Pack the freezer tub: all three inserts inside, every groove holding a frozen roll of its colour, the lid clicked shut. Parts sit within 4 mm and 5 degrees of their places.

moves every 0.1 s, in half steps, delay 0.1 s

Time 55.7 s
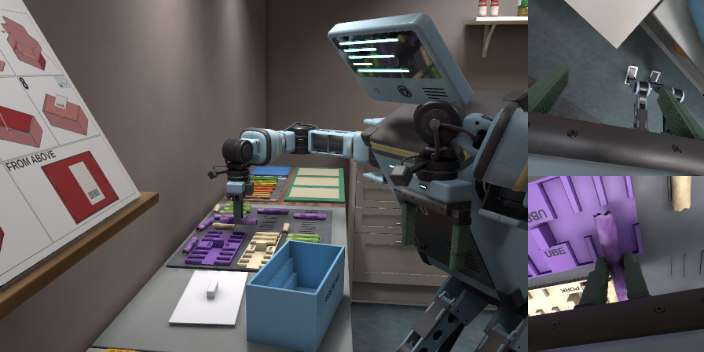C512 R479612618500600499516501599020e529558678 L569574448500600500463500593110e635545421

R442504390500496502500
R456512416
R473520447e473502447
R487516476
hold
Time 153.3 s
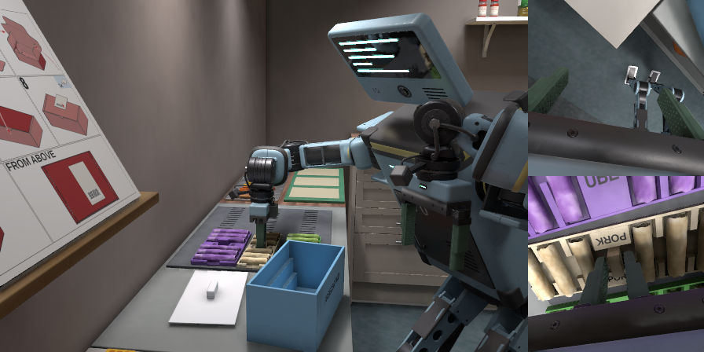C512 R499622594500600499517501599021e523571669 L569573448500600500463500593110e635546420

hold
hold
R500500500500500500497
hold
R500500500500500500497
R500500500500500500497
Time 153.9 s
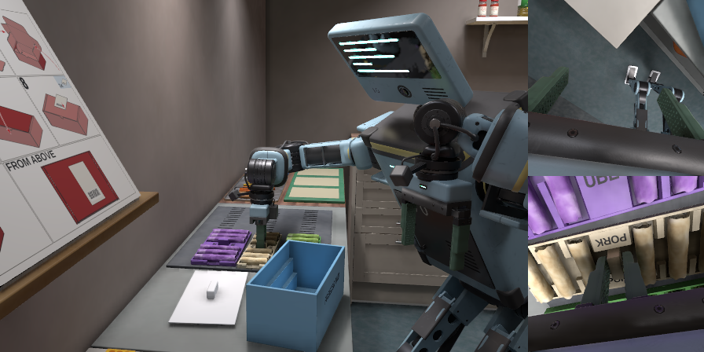C512 R499622594500600499517501599017e523571669 L569573448500600500463500593110e635546420

R500500500500500500497
R500500500500500500497
hold
R500500500500500500497
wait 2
R500496500
R500488500
R500476500498500500500
R500464500496500501500
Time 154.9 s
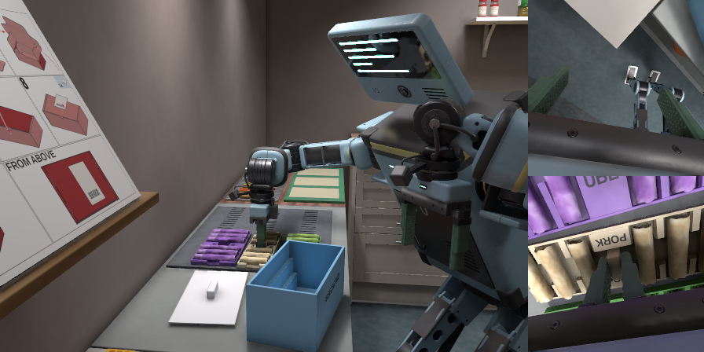C512 R499621594500600499517501599014e523571669 L569574448500600500463500593110e635546420

R500452498496500501500
R501446494498500501500
R503446486
R505446477498502500500
R507446463
